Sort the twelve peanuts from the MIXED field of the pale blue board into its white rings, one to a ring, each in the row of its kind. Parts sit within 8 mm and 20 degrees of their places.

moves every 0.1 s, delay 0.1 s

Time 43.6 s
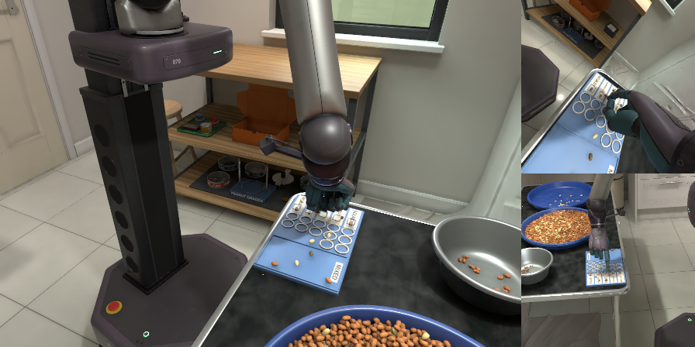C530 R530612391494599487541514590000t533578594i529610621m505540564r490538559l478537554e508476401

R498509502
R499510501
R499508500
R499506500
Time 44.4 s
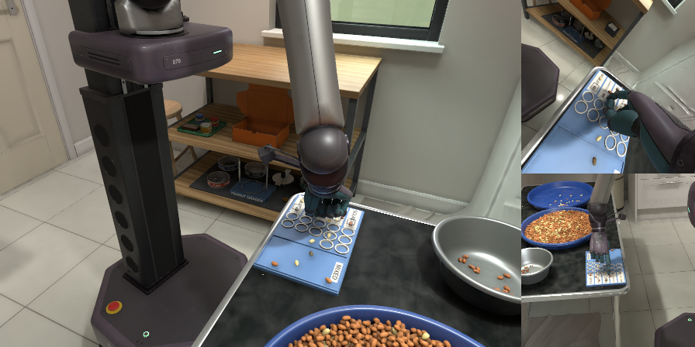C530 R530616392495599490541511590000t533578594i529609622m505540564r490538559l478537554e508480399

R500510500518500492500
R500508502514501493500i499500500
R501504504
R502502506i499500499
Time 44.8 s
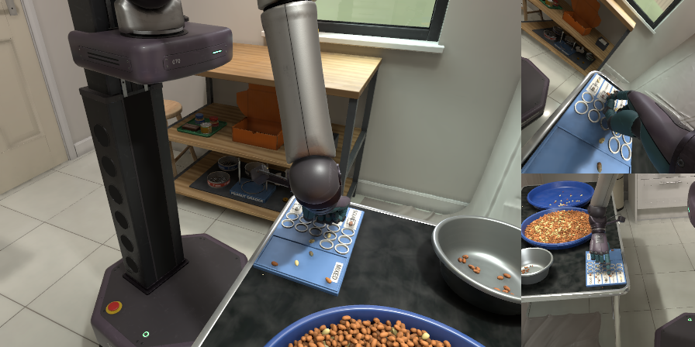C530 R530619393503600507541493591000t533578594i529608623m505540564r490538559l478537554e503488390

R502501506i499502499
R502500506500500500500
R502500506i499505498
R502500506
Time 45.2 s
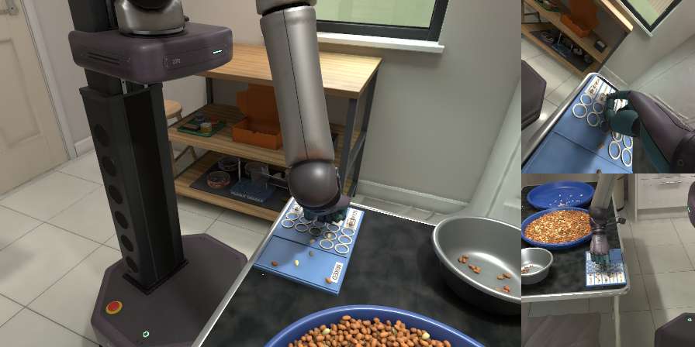C530 R531619394504600508541491591000t533578594i529609622m505540564r490538559l478537554e503489390

R502500506
R502499506i500499500
R502499506
R501499505i501499501
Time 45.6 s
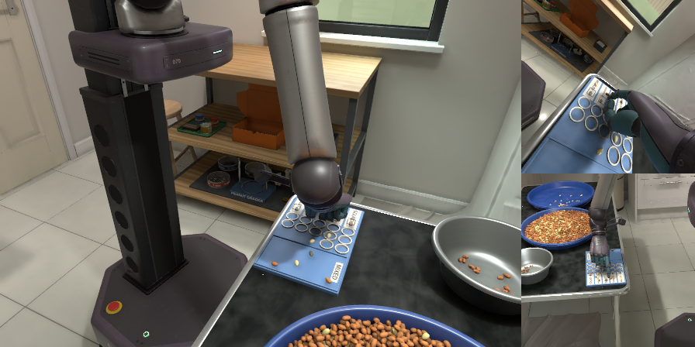C530 R532619397503600508541492591000t533578594i528610621m505540564r490538559l478537554e504488391

hold
R500497501499500501500
R500488501492500503500
R500479501485500506500
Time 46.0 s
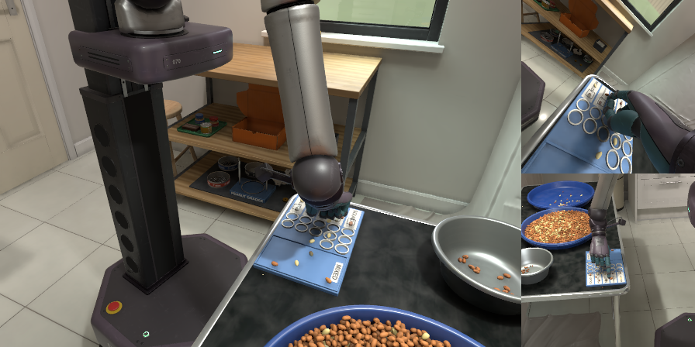C530 R532619397503600507542493591000t533578594i529610621m505540564r490538559l478537554e504488392

R501474500483500507500
R503476499485500507500
R503484499
R502491499495500502500
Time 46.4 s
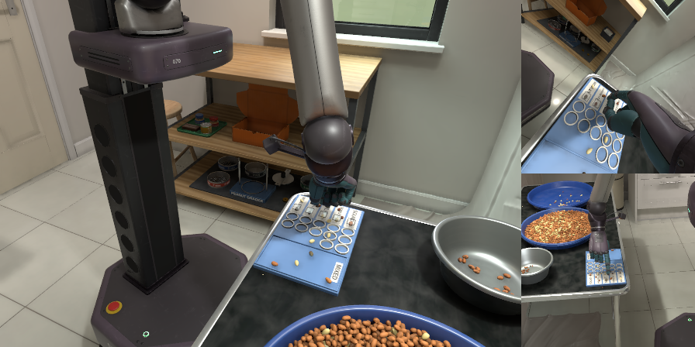C530 R533611396495599489541512590000t533578594i529610621m505540564r490538559l478537554e509475403

hold
hold
hold
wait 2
R496500500500507500500
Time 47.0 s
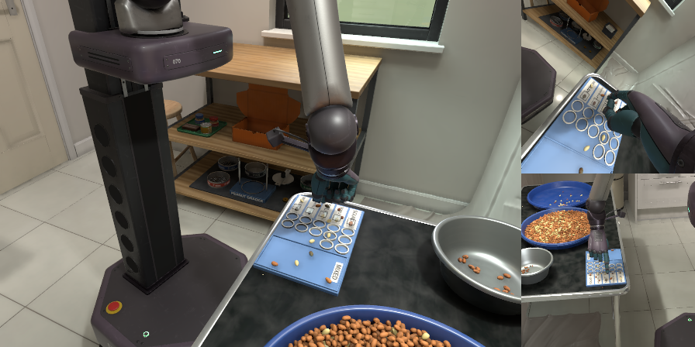C530 R533610396494599487541514590000t533578594i529610621m505540564r490538559l478537554e509474404

R493500500500514500500
R490500501500522500500e487494487
R489500502500527500500e483492484
R489500503500531500500e479492481
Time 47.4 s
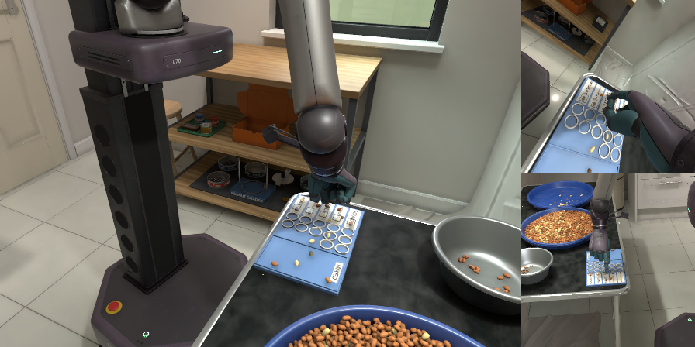C530 R531611396492599488559514580000t533578594i529610621m505540564r490538559l478537554e506472401

R489500504500534500500
R489500506500535500500
R490500507500535500500
R491500509500535500500
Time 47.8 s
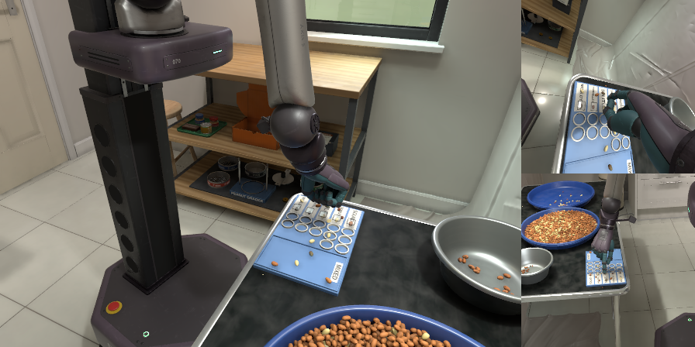C530 R528611398488599492582514555000t533578594i529610621m505540564r490538559l478537554e500470396

R492500511501534500500
R493501512501534500500
R495501512500535500500
R498501512499535500500
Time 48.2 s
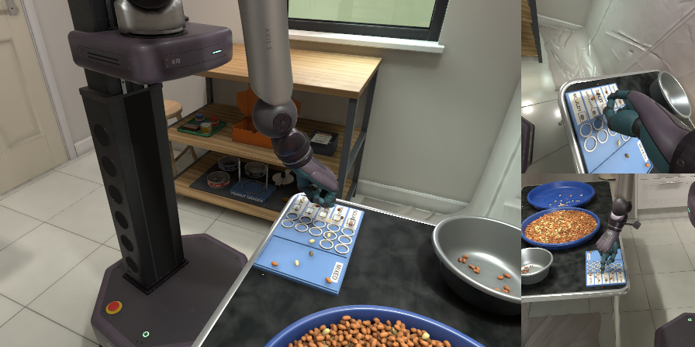C530 R526611402486599499598514515000t533578594i529610621m505540564r490538559l478537554e497469394

R499500512499536500500
R500499511499534500500
R501499510499531500500
R502500509499526500500
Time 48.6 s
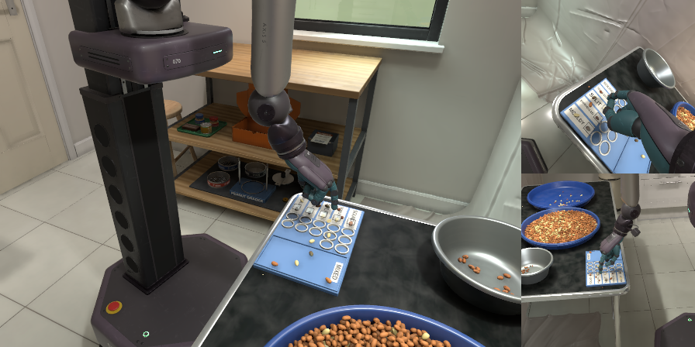C530 R526611407486599504596514477000t533578594i529610621m505540564r490538559l478537554e508468406

R502501507499521500500
R501501505500514500500
hold
hold
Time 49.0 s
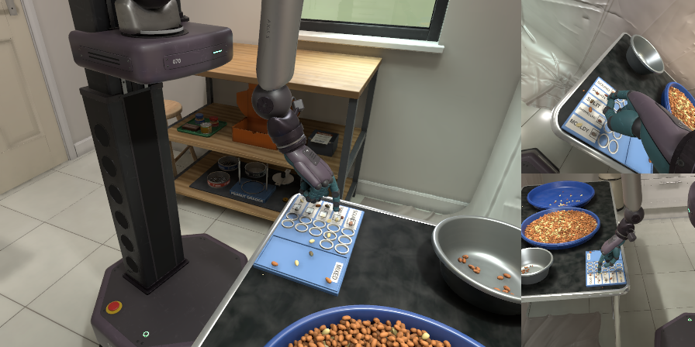C530 R527612409487599506590514459000t533578594i529610621m505540564r490538559l478537554e512469413

hold
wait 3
R502503502
R504506505
R504509505
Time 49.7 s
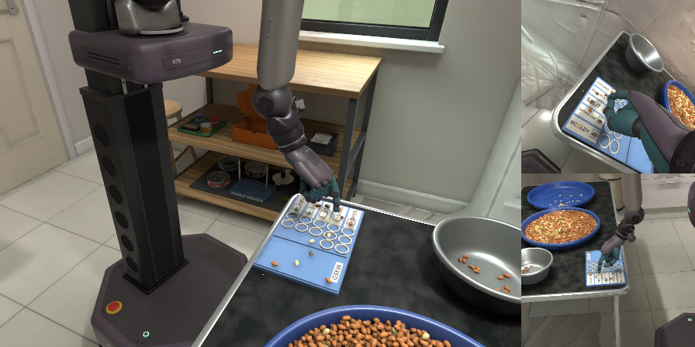C530 R527612409487599506590514459000t533578594i529610621m505540564r490538559l478537554e513469413

R502510503
R500508501
R499506500
R500503499
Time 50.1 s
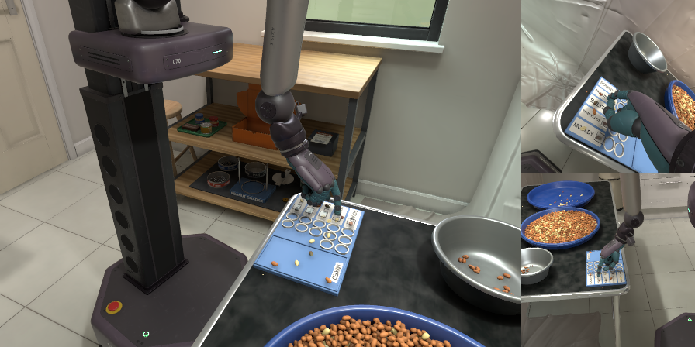C530 R528615410487599506590514459000t533578594i529610621m505540564r490538559l478537554e515472414

R500502498499498499500
R499504494497491494500e499511489
R498507489496483488500e495521476
R498508486496477486500e490523467
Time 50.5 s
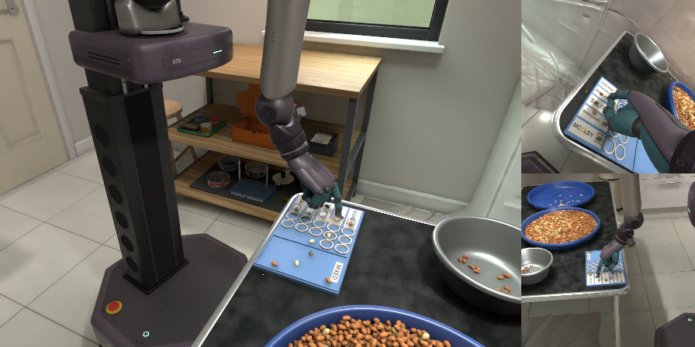C530 R529616409489599504591512461000t533578594i529610621m505540564r490538559l478537554e515474413

R500506485498475488500e485519465
R502503488499480492500
R504501491500487496500
R504500495500493498500i499501499
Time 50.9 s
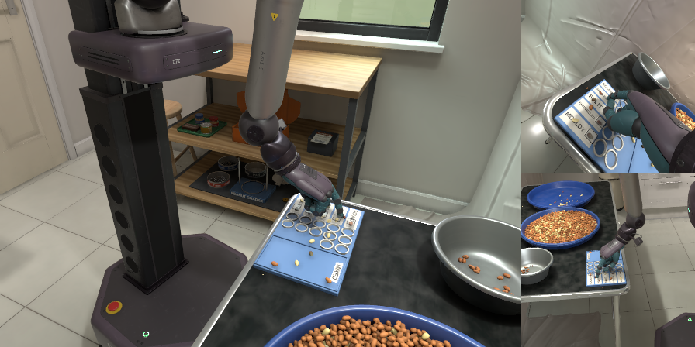C530 R529618404502600500599498486000t533578594i529610622m505540564r490538559l478537554e511480403

R505500498
R504500499500499500500i499500500
R505500500i500499500
R505499500
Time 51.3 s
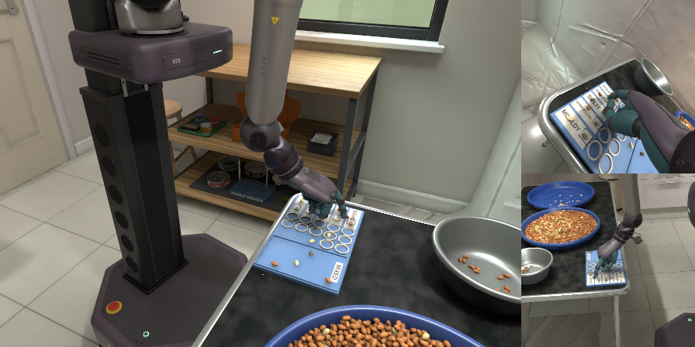C530 R531619403503600500600497492000t533578594i528611621m505540564r490538559l478537554e510481401

R505499500
hold
R500498500500500501500
R499490500500500506500
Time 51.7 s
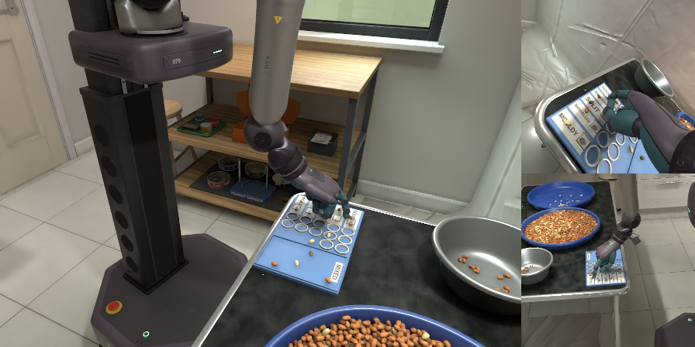C530 R533619403503600500600497492000t533578594i529609621m505540564r490538559l478537554e511481402

R499482500501500511500
R499477498501500513500
R498477496501500513500
R498484496500500509500
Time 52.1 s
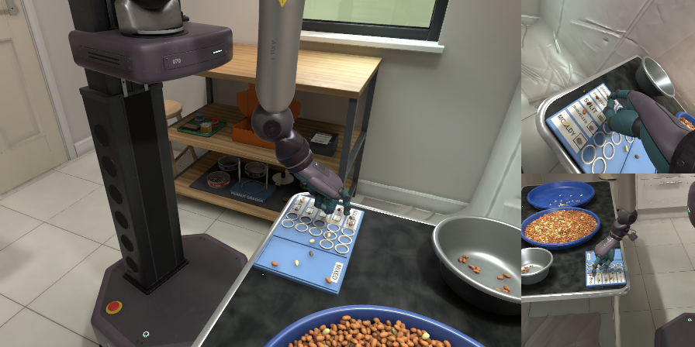C530 R532614403492600501599508492000t533578594i529609621m505540564r490538559l478537554e508471405

hold
R499496499
hold
hold
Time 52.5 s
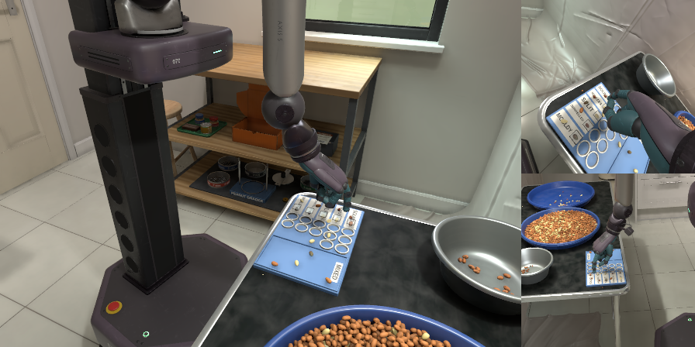C530 R532610402486599501599514492000t533578594i529609621m505540564r490538559l478537554e507468406

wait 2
Rt499498503
Rt498484516i496500502m500501502
Rt493453531i491498502m501501505r500500502l500500501
Rt488426527i489496502m501502507r500502505l501501503
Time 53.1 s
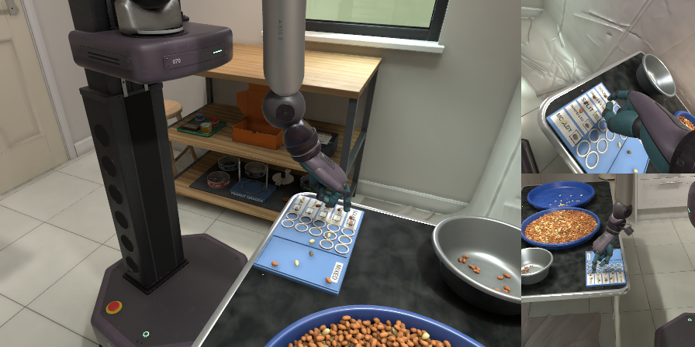C530 R532610402486599501599514492000t532570604i526611622m505540565r490538559l478537554e507468406

Rt487434514i492496501m501501506r500501505
Rt488453499i495498501m500502505r500501503l501501504
Rt493477496m500502504r500500502l500501503
Rm500502502r500501501l500500501
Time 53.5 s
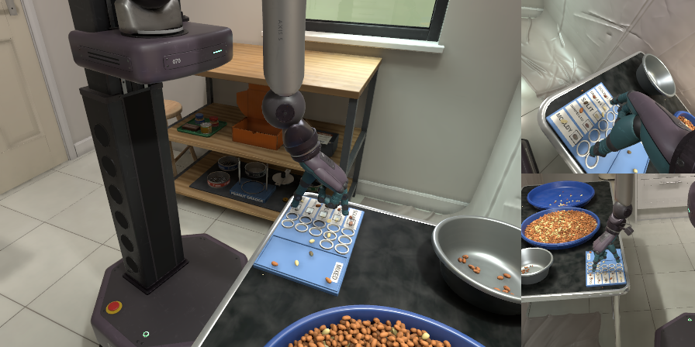C530 R532610402486599501599514492067t516492624i516606624m506543573r490539564l479538559e507468406

Rr500501501l500501501
R499495500500501500500t500514501i500490501r500501501
R499486501500504499500t500511501i500488501
R499483503500506499500t500512500i500487499
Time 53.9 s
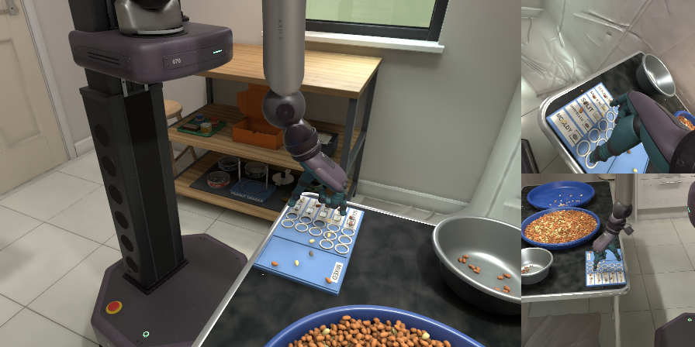C530 R532610402486599501599514491059t515496625i515598626m506544574r490540565l478539560e507467406

R499489505500509498500t500508495i500489490
R499498505500510498500t500511488i501487482
R499503505500511498500t500511483i501489485
R499505506499512498500t500509487i501490492
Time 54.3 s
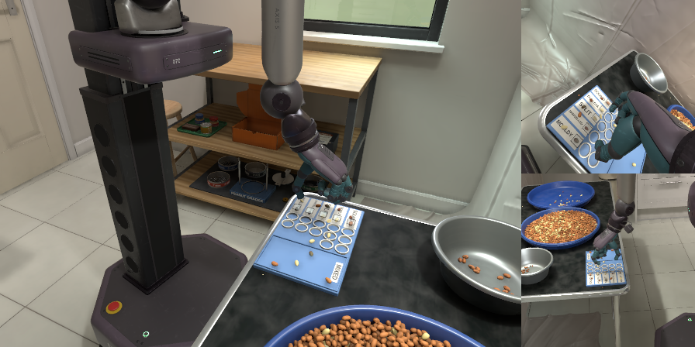C530 R532607403488599502597512482036t516511617i516579612m506544574r490540566l478539560e507464409

R499505506499512498500t501512493i501490499
R499506506499513498500t501511498i501488500
R499506506499513498500t501512499i501489500
R499506507499513497500i501494499
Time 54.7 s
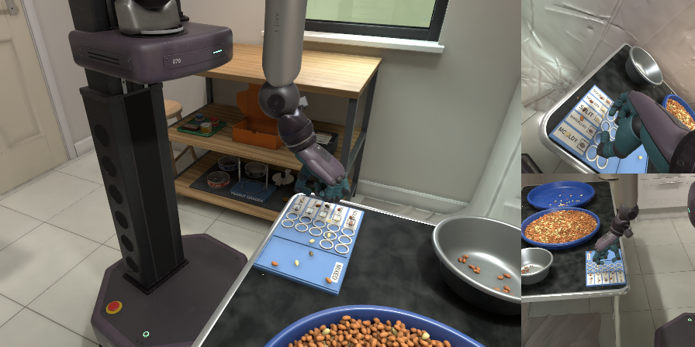C530 R532609405490599503594510468016t517524607i517566608m506544574r490540566l478539560e512466415

R499506506499512497500i501496500
R499506506499512498500t500502500i500499500
R499506506499512498500t500499498i501493497m500500499r500500499l501500499
R499506506499513498500t500499500i500499500m500500501r500500501l501500500
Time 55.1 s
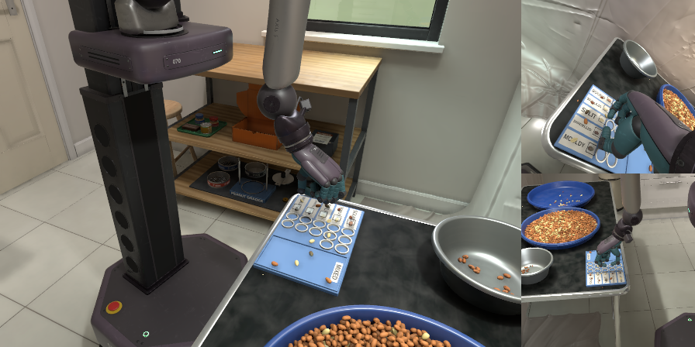C530 R532611407494600503589507455007t517530607i518561608m506544574r490540566l478539560e516470420

R499506506498513498500t501503499i501497499m499500500r500501500l500500499
R499506506498512498500t501511497i501493497m500500497r500501498l500500498
R499505506498512498500t501501500i499500500m500500499r499500500l500499500
R499505506499512498500t500499501i499504502m500500501r500499501l500500501
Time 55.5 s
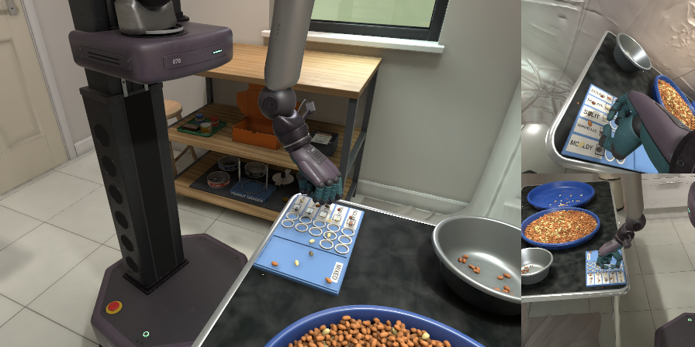C530 R533613410497600502581504441000t518536604i519555605m506544572r490541565l479539558e521474427

R498506507499512498500
R499506506498513498500r500500501
R499506507498513498500
R499506507498513498500i500501500
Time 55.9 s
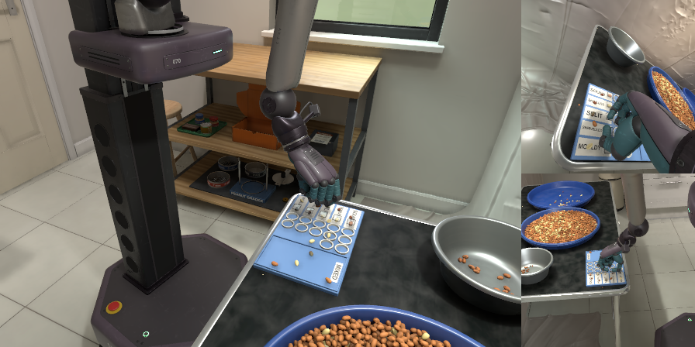C530 R533615411499600501573502431004t518533606i518560608m506544574r490540566l478539560e523476431

R499506506498512498500
R500505506498512498500
R499503506498511499500
R499503506499510499500
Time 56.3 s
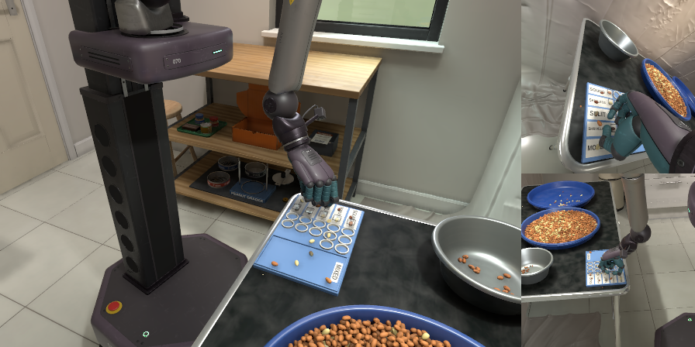C530 R533617414501600499562499422004t518533606i518561608m506544574r490540566l478539560e526479437

R499503504499508499500
R499503502
hold
R499500501500501500500
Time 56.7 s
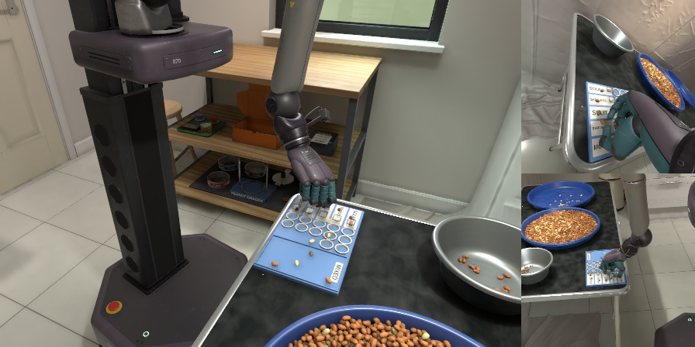C530 R533618415501600498555497417004t518533606i518561608m506544574r490540566l478539560e527481441

R499500500500501500500
hold
hold
R499499500
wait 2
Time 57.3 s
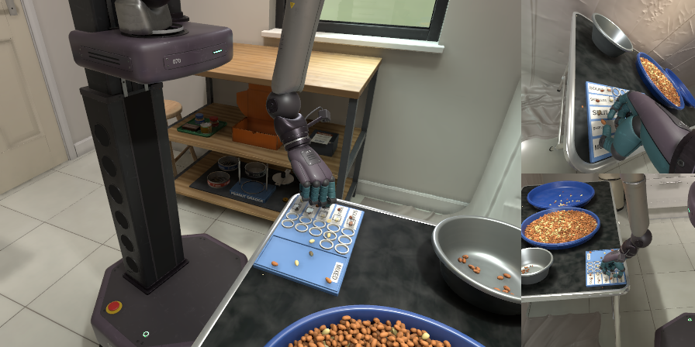C530 R533618415501600498554497416004t518533606i518561608m506544574r490540566l478539560e527481442

R501502500
R503504499
R503507499
R501508499
R499507500
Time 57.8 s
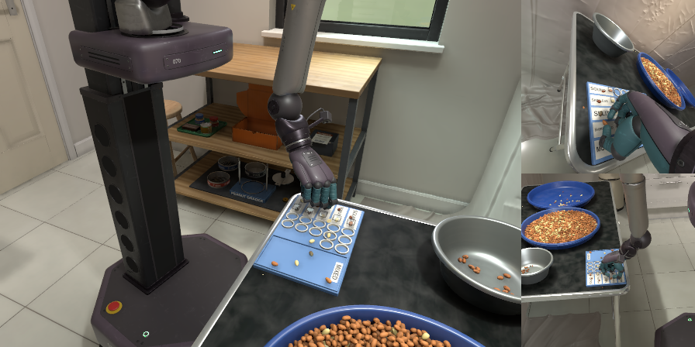C530 R534619415501600498554497416004t518533606i518561608m506544574r490540566l478539560e527482442

R499504500
R499502500
hold
hold
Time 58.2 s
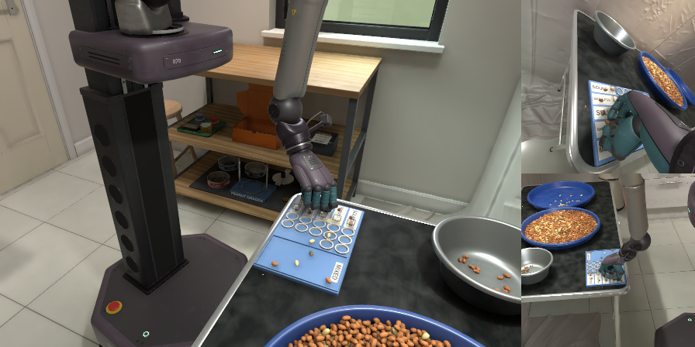C530 R534621415501600498554497416004t518533606i518561608m506544574r490540566l478539560e528484442

hold
hold
Rt500505500i500495500
R499499500500501500500
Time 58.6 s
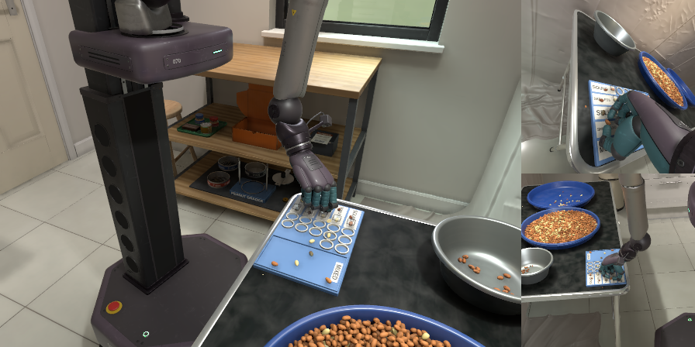C530 R534621415501600497554497416004t518533606i518561608m506544574r490540566l478539560e528484442

hold
Ri501495500
Ri501495500
Rt500497500i500499500
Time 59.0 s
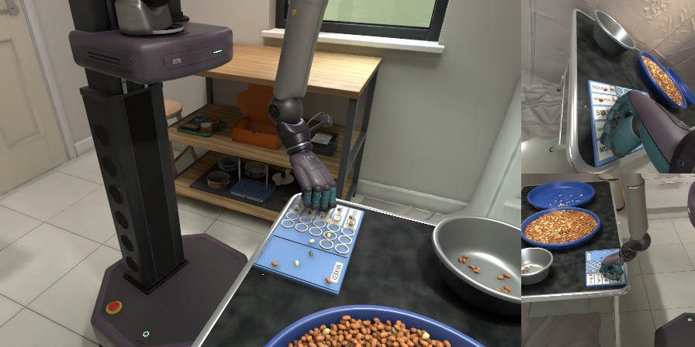C530 R534621415501600497554497416000t518537606i519556608m506544574r490540566l478539560e528484442

Rt500500499i500499499m500500499r500500498l501500499
Rm500500497r500500497l501500497
Rt500502499i500497499
Rm500500497r500500497l500500497
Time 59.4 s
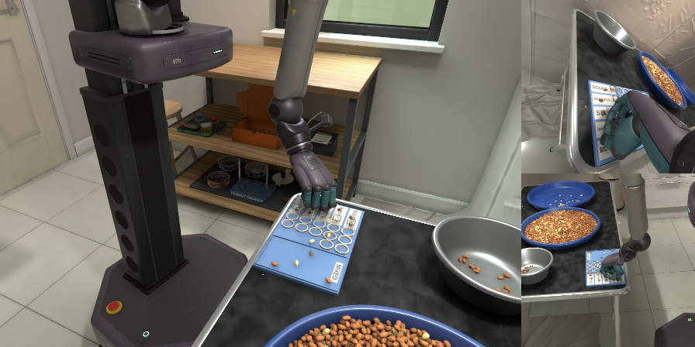C530 R534621415501600497554497416000t518536606i519555608m506544573r490540565l479539559e528484442

Rm500500497r500501498
Rt500502499
R499497500r500501499l500501499
R499494500
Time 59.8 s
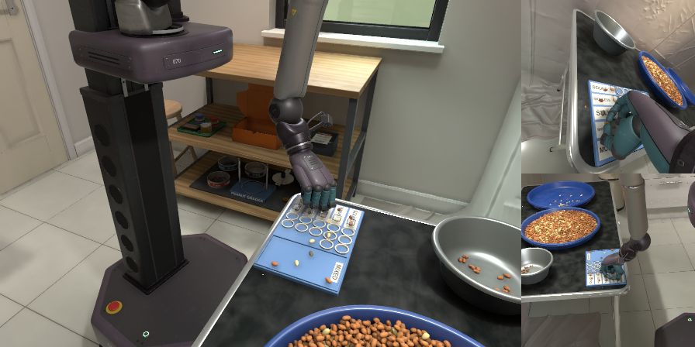C530 R534621415501600497554497416000t518536606i519554608m506544569r490540562l479539556e528484442

R499490500
R498487499
R499489499
R499493500
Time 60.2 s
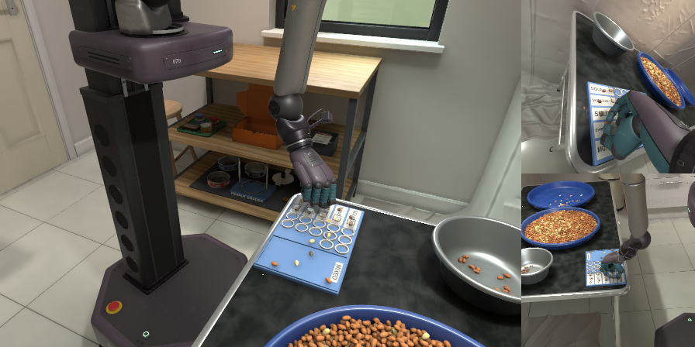C530 R534619415501600497554497416000t517536606i519554608m506544569r490541561l478540555e527481442

hold
R499498500
hold
hold
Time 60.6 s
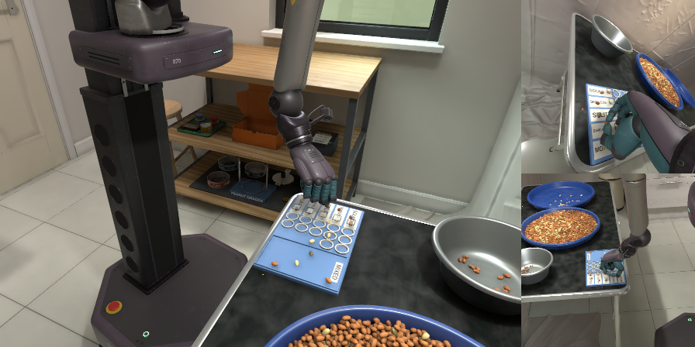C530 R534617415501600497554497416000t517536606i519554608m506544569r490541561l478540555e527480442

hold
R504496491500494500500
R510493482500487500500
R517493470500478499500
R521495463500473499500
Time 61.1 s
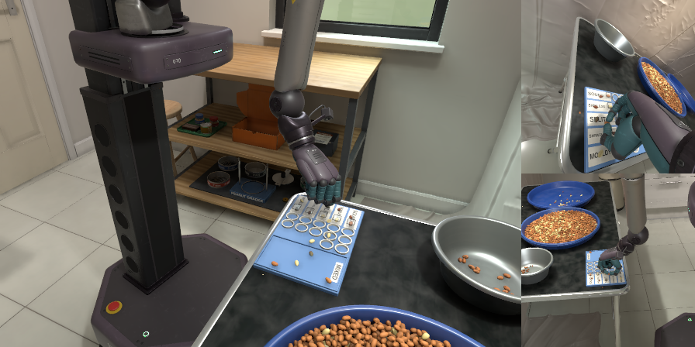C530 R536616412501600497561497421000t517536606i519554608m506544569r490541561l478540555e526479440

R524500458500469499500
R524505457500469500500
R519509462500473500500
R514510471500479500500
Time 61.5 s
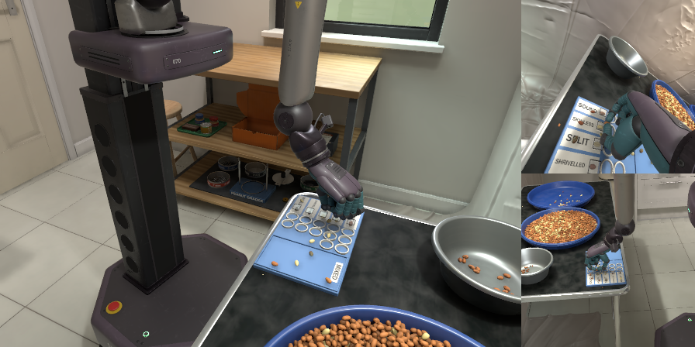C530 R544617398502600498583497445000t517536606i519554608m506544569r490541561l478540555e521478423

R508509483500487499500
R504508492500493499500
hold
R499503499
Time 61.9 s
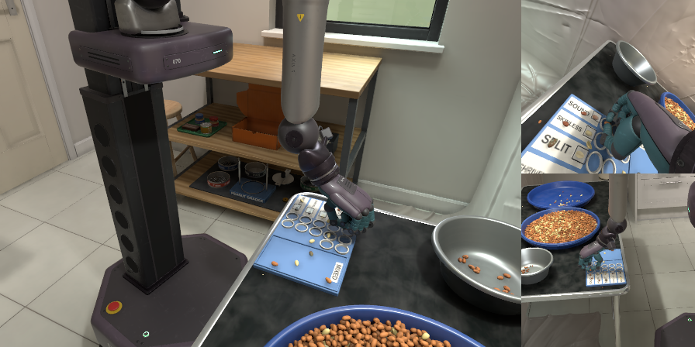C530 R547620392503600499591497458000t517536606i519554608m506544569r490541561l478540555e518482412

hold
hold
hold
Ri500499499
Rt500501500i500499500
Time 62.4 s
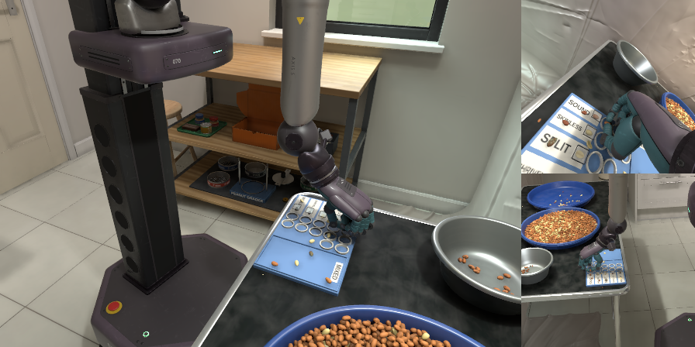C530 R547620392503600499591497459000t517536606i519554608m506544569r490541561l478540555e518482411

R499499500500499500500t500499500i500501500
Rt500496501i500503500
R499496500500500500500t500495500i499505500
R498493499500502500500t500499500i499506500m500500502r500500502l500500501
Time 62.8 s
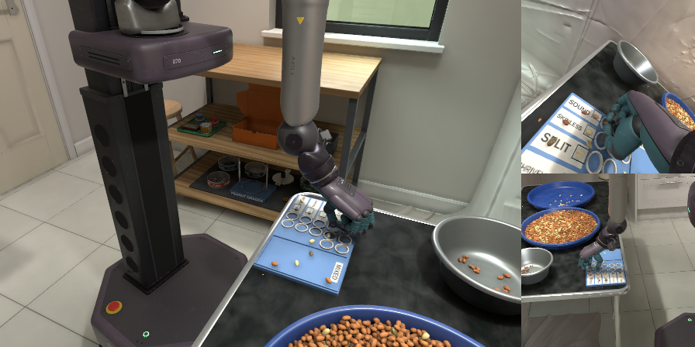C530 R547620392503600499591497459001t517534607i519555608m506544569r490541561l478540555e517482411

R493491496500508500500m500499503l500500502
R487491493500516500500m500499503r500499503
R480492490500524500500m500500502r500500502l500500502e507494518
R475493487500530500500m500500502r500500502e509495522
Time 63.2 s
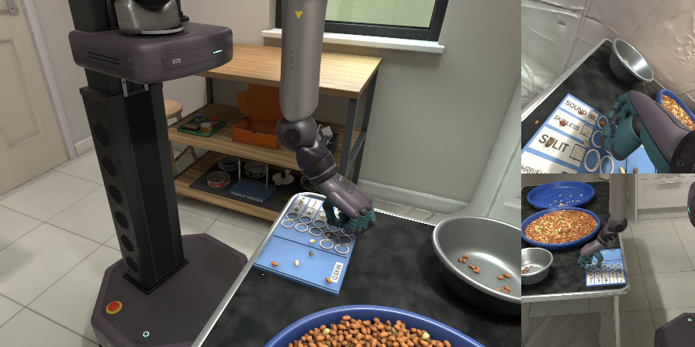C530 R545618391502600498586497449003t517534606i518560608m506543572r490540564l478540557e518480414

R472493485500534500500r500500502
R470494483500537500500m500501502
R469494483500538500500l501499501
R468496483500539500500
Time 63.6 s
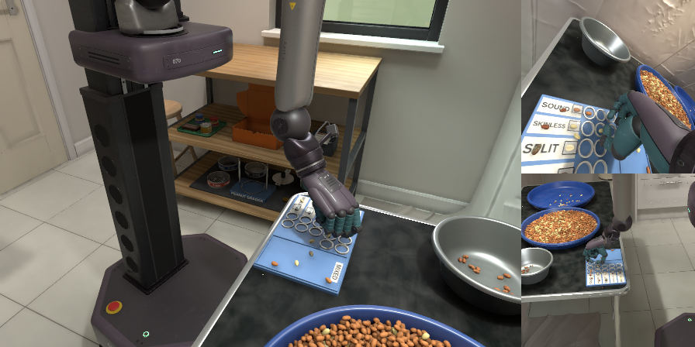C530 R536616386502600498561497421003t517534606i518561608m506543574r490540566l478540558e521478421

R468497483499539500500
R467499483499539501500
R467500484500539501500l500500501
R468501484500539501500
